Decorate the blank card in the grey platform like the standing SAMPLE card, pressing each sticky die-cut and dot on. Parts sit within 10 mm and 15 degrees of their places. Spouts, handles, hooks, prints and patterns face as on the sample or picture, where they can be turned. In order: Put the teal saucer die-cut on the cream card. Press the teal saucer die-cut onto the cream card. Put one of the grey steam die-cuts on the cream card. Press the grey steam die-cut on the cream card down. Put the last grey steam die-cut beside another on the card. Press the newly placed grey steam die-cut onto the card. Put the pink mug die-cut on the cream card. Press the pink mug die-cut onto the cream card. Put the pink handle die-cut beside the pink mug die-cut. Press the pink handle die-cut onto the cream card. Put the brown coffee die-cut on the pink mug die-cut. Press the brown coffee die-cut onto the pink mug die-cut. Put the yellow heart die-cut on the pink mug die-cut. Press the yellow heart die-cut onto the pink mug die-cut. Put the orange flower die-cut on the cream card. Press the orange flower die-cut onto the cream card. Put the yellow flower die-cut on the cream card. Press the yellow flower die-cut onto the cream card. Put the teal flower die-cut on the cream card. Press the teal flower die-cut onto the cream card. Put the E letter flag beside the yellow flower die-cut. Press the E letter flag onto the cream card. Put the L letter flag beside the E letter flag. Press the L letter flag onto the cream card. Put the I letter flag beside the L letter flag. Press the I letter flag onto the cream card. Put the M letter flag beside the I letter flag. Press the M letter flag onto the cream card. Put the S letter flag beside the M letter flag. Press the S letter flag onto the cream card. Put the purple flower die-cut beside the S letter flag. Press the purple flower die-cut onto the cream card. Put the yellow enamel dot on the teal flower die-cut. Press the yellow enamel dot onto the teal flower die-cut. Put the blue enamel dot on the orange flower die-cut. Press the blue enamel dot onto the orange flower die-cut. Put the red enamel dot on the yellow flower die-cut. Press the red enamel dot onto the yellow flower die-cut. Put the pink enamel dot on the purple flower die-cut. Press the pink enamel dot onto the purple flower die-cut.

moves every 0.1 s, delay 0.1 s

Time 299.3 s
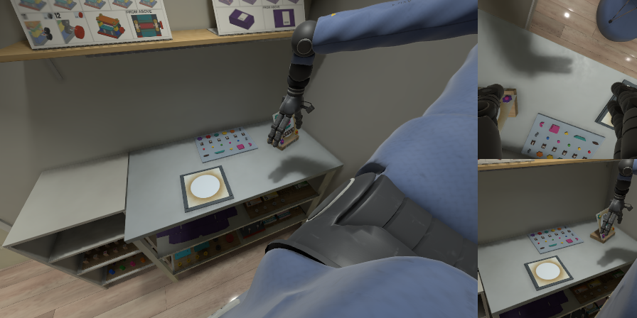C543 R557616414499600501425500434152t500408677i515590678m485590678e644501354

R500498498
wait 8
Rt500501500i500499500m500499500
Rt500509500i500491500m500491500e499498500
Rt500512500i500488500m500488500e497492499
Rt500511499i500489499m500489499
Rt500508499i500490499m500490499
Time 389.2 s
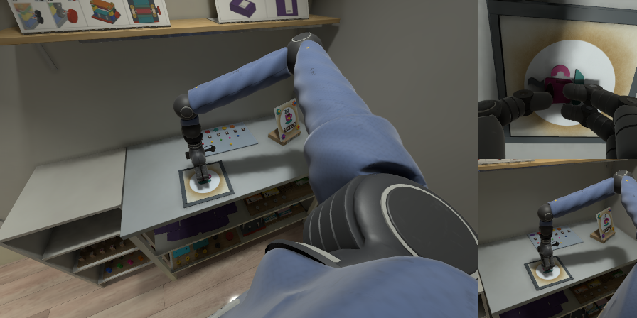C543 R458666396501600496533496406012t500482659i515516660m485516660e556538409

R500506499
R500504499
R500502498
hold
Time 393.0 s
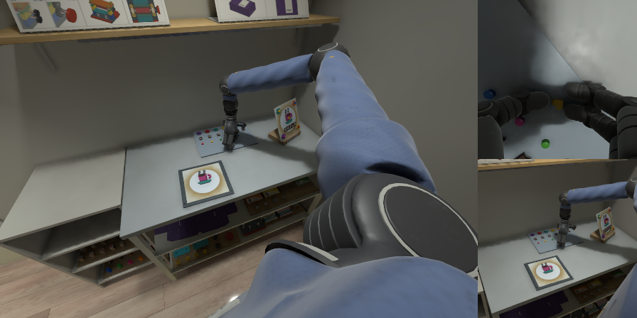C543 R494671463500600500463500407020t500478659i515520660m485521660e578544406

R500499498
hold
Rt500505500i500496500m500496500
Ri500495500m500495500
Rt500505500i500495500m500495500
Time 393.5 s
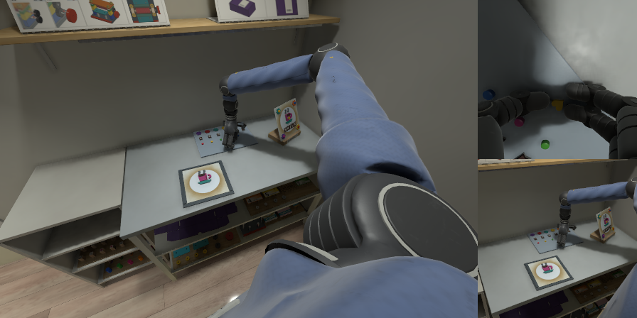C543 R494671463500600500463500407018t500479658i515520660m485520660e578544406

Rt500503500i500495500m500495500
Rt500503500i500495500m500501500
Rt500498500i500495500m500501500
Ri500495500
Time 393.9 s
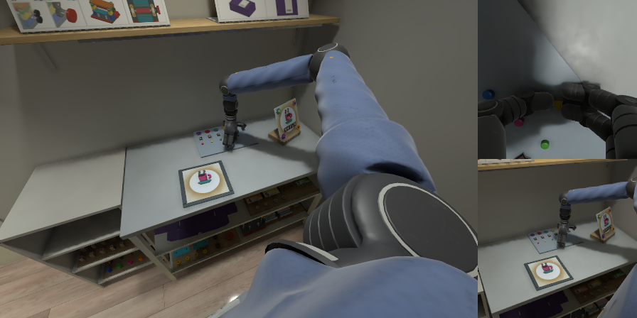C543 R494671463500600500463500407008t500484659i515513660m485516660e578544406

Ri500495500
Rt500502500i500500499m500499500
Rt500505499i500500499m500497499
Rt500506498i500499498m500496498
Rm500496499
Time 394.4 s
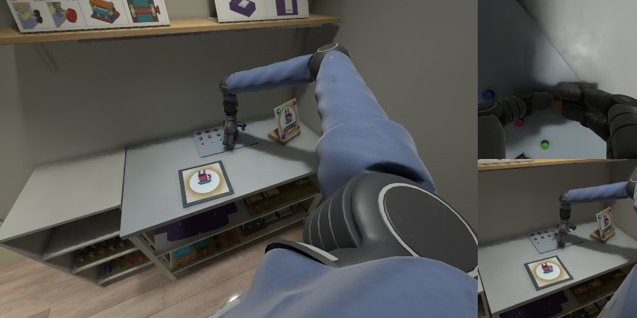C543 R494671463500600500463500407006t500484658i515509659m485516660e578544406

hold
Ri500499500
hold
Rm500496498
Rt500505498i500499500
hold
R500498498
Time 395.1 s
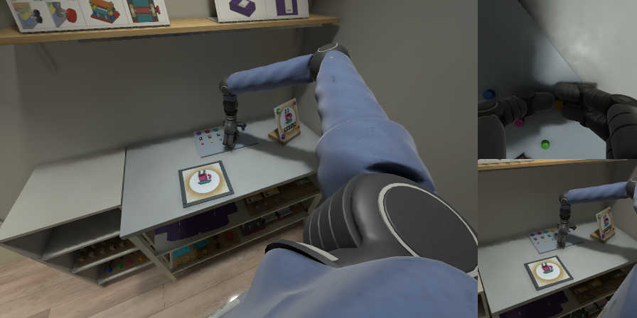C543 R494671463500600500463500407004t500485658i515507658m485516660e578544406

hold
R500498499
hold
R500497499m500494498
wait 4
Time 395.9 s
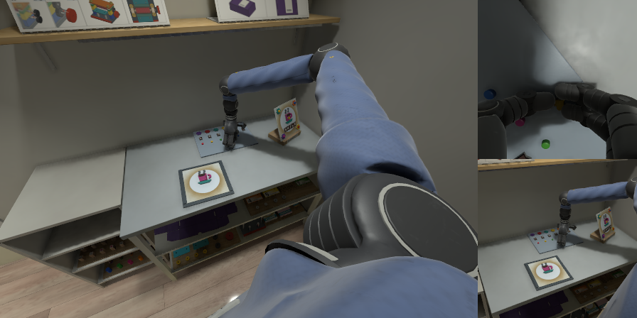C543 R494671463500600500463500407003t500485659i515506658m485516660e578544406

hold
R500497499
hold
R500497498
R500497498
R500497499501501500500
R500497499501502500500
R500497498500503500500
R500497498500503500500
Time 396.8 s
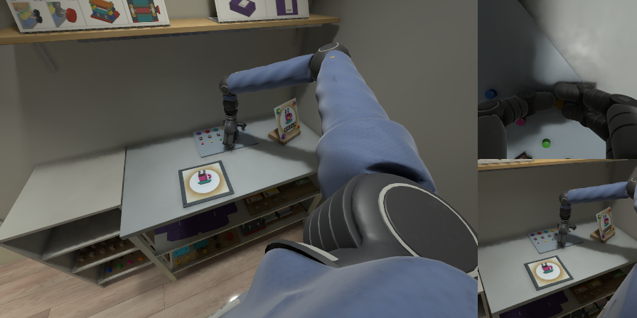C543 R494671463500600500461500408003t500485659i515506658m485516661e578544406

R500497498500503500500
R500497498500503500500
R500496499500503500500e496500501
R500496499500504500500e496500501
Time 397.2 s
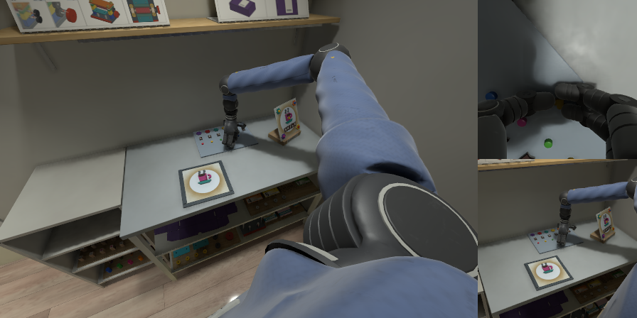C543 R494671462500600500457500410004t500485659i515506658m485516661e578544406

R499497498500504500500e496501501
R499497498500503500500
R500497498501503500500
R500497499
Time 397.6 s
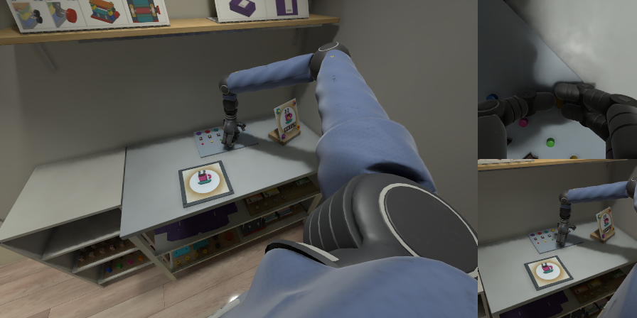C543 R493670462500600500453500412003t500486658i515506658m485516661e578544406

R500497499
R500496499
R500496498
hold
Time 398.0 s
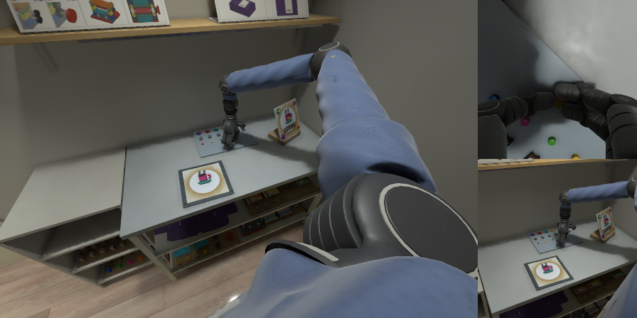C543 R494670462500600500451500413002t500486658i515506658m485516661e578543406

Ri500499500m500494497
R500498499
Rt500503499
R500496498t500501500i500502501m500496498
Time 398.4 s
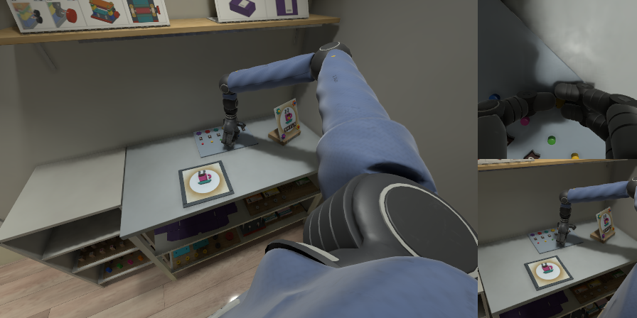C543 R494669462500600500451500413002t500486658i515506658m485516661e579543406

R499489496
R497482492
R492479483500499500500
R487481473499497500500
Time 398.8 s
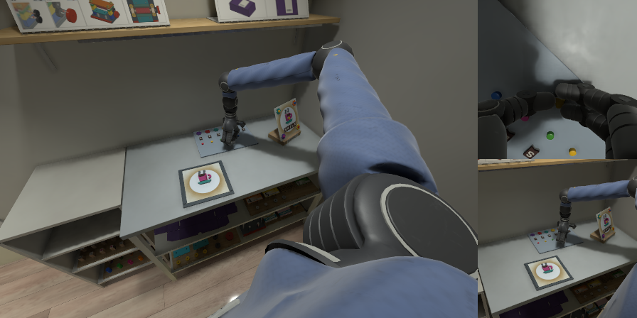C543 R493666461500600501451501413003t500486659i515507659m485515661e580542405

R482487463499496500500e498495500
R479492456500496499500e495497501
R478496453500496499500e495497501
R478498452499496500500
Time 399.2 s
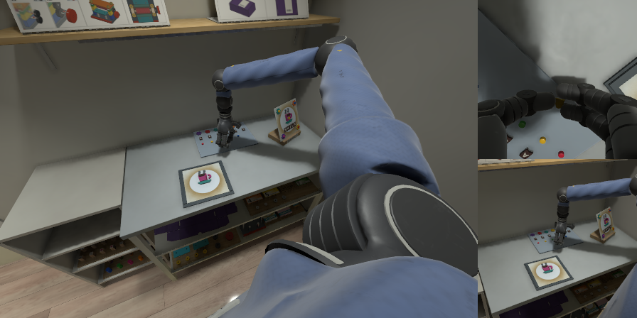C543 R486660447500600501456501410003t500486659i515507659m485515661e580539405

R478499452499496500500
R478499452499496500500
R478499452499496500500e486498503
R477498452499496500500
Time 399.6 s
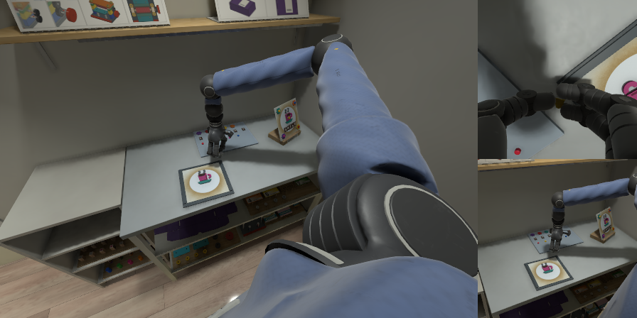C543 R476660426500600501461501408003t500486659i515507659m485515661e577539406

R478498453500496500500
R478499454500496500500
R481501459499496500500
R484503465499496500500e481500503
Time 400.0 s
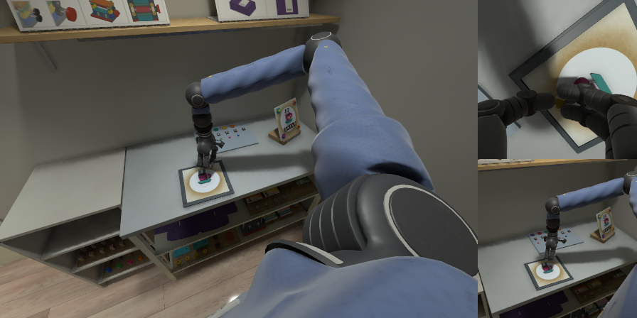C543 R467659406501600501467501406003t500486659i515507659m485515661e568537408

R488507474
R492508483499498501500
R497506490
R499501496
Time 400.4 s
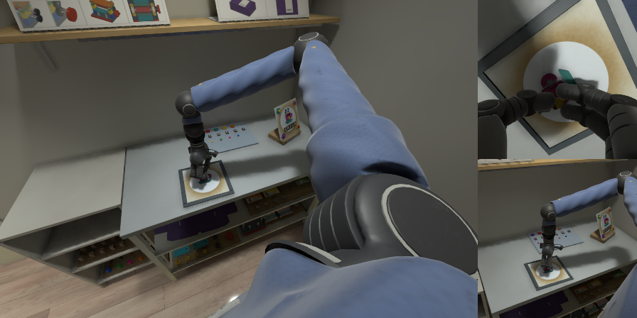C543 R461663394500600501471501404003t500486659i515507659m485515661e561538409

hold
hold
R499503499500495500500
R499507499500491500500
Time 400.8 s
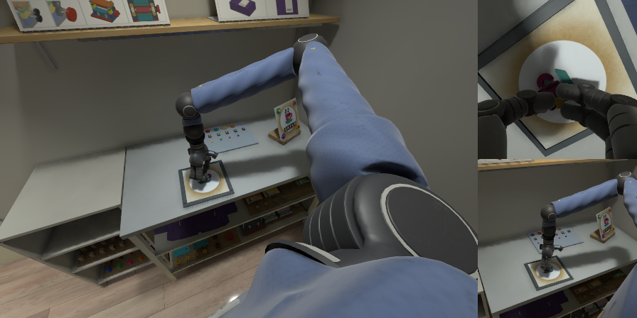C543 R461663394500600500471500404003t500486659i515507659m485515661e561539409

R500509499
R500508499500498500500
R500505499
R500503499t500501500m500497499
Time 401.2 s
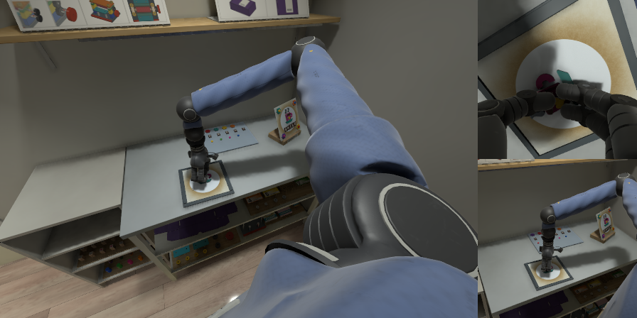C543 R461667394500600500479500402003t500486659i515507659m485515661e560541409

R500501499501500500500t500501500m500499499
Rt500499500i500501500m500501500
Rt500497500i500503500m500502500
Rt500495500i500504500m500503500
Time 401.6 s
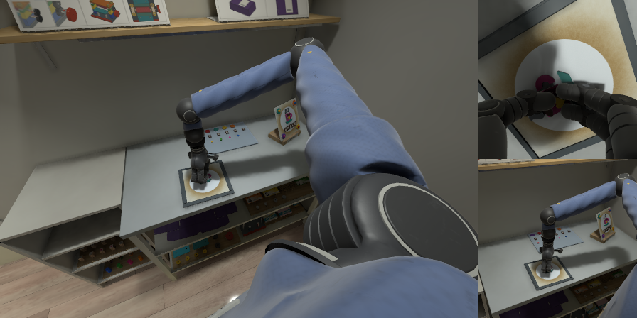C543 R461668394500600500480500402003t500486658i515508659m485516661e559541409

Rt500494501i500505500m500505500
Rt500494501i500508500m500502499
Rt500494502i500507501
Rt500494502m500499500
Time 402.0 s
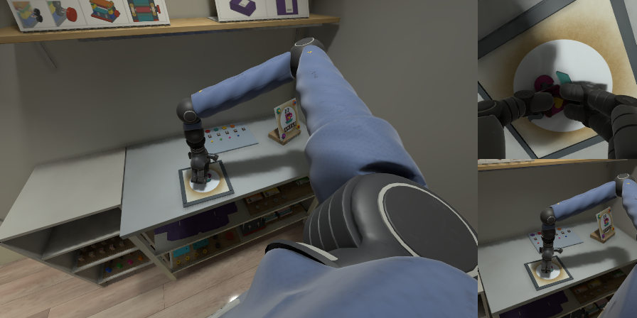C543 R461668394500600500480500402011t500483657i515513659m485520661e559541409

Rt500494502m500499500
Rt500494503
Rt500494503
Rt500493503
Rt500493503
Rt500493504
R499498500
R499493500
